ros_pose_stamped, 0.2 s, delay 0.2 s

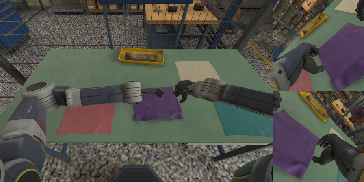R 483 -231 922, 3 0 -100, 99 11 3, 48, tips 15 18 124, 21 80 125, 4 81 125, -12 81 122, -27 83 109. L 478 -5 924, 4 0 -100, -100 6 -4, 48, tips 15 -18 124, 21 -79 125, 4 -82 125, -12 -81 122, -27 -83 109. Base. Head 0 52. Camera 109 -1 1452, 61 0 -79, 0 -100 0
right_pose: {position: {x: 0.4828, y: -0.2309, z: 0.9219}, orientation: {x: 0.668, y: 0.744, z: 0.011, w: 0.012}}
right_gripper: {position: 0.0475}
right_thumb: {thumb_x: 0.0154, thumb_y: 0.0178, thumb_z: 0.1241}
right_index: {index_x: 0.0208, index_y: 0.0796, index_z: 0.1254}
right_middle: {middle_x: 0.0038, middle_y: 0.0810, middle_z: 0.1254}
right_ring: {ring_x: -0.0124, ring_y: 0.0812, ring_z: 0.1218}
right_little: {little_x: -0.0275, little_y: 0.0826, little_z: 0.1091}
left_pose: {position: {x: 0.4779, y: -0.0054, z: 0.9236}, orientation: {x: -0.687, y: 0.727, z: -0.014, w: 0.016}}
left_gripper: {position: 0.0478}
left_thumb: {thumb_x: 0.0155, thumb_y: -0.0175, thumb_z: 0.1241}
left_index: {index_x: 0.0210, index_y: -0.0791, index_z: 0.1249}
left_middle: {middle_x: 0.0037, middle_y: -0.0816, middle_z: 0.1251}
left_ring: {ring_x: -0.0124, ring_y: -0.0815, ring_z: 0.1221}
left_little: {little_x: -0.0272, little_y: -0.0832, little_z: 0.1092}
base: {forward: 0.0000, left: 0.0000, turn_left: 0.000}
head: {pan: -0.001, tilt: 0.909}

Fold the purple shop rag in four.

right_pose: {position: {x: 0.4733, y: -0.2257, z: 0.8826}, orientation: {x: 0.665, y: 0.747, z: 0.006, w: 0.007}}
right_gripper: {position: 0.0523}
right_thumb: {thumb_x: 0.0154, thumb_y: 0.0130, thumb_z: 0.1241}
right_index: {index_x: 0.0207, index_y: 0.0806, index_z: 0.1254}
right_middle: {middle_x: 0.0038, middle_y: 0.0798, middle_z: 0.1249}
right_ring: {ring_x: -0.0125, ring_y: 0.0810, ring_z: 0.1218}
right_little: {little_x: -0.0275, little_y: 0.0825, little_z: 0.1091}
left_pose: {position: {x: 0.4652, y: -0.0050, z: 0.8840}, orientation: {x: -0.698, y: 0.716, z: -0.007, w: 0.010}}
left_gripper: {position: 0.0522}
left_thumb: {thumb_x: 0.0146, thumb_y: -0.0130, thumb_z: 0.1240}
left_index: {index_x: 0.0210, index_y: -0.0799, index_z: 0.1249}
left_middle: {middle_x: 0.0037, middle_y: -0.0800, middle_z: 0.1250}
left_ring: {ring_x: -0.0124, ring_y: -0.0812, ring_z: 0.1221}
